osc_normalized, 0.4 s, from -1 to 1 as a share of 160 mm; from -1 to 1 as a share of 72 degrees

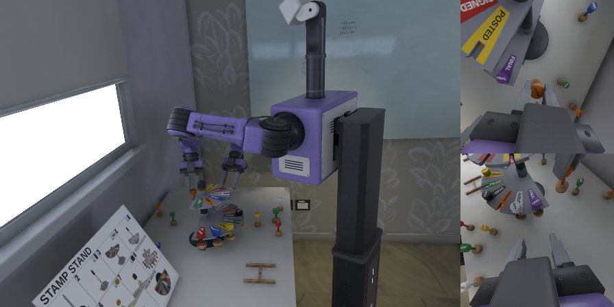R 459 -3 120, -13 68 -72, 98 19 0, 49. L 514 158 149, -19 23 -95, 77 64 0, 26. Base. Camera -434 1085 730, 59 -74 -31, -79 -60 -7

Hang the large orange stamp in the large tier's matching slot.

[-0.518, -0.429, -0.071, 0.026, 0.008, 0.038, -0.04, -0.396, -0.480, 0.112, -0.001, 0.003, -0.270, 0.99, 0.000, 0.000, 0.000]
